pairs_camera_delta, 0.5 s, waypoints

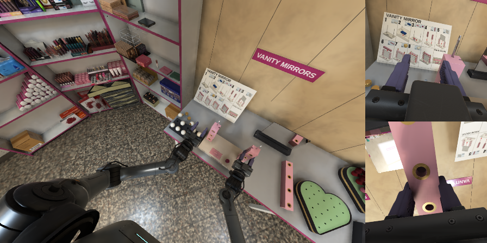R 403 205 744, 61 -69 38, -79 -53 30, 43. L 116 34 749, 61 -69 39, 79 53 -30, 56. Base. Head 29 61. Camera 915, 0 -49 -87

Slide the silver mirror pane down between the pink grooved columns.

R: position x=-6 y=+8 z=-2 rotation rx=-0.6 ry=+0.1 rz=+0.1 grip=+13 | L: position x=-8 y=-3 z=+2 rotation rx=+0.2 ry=+0.3 rz=-0.2 | base forward=+0 left=+0 turn_left=+0.0
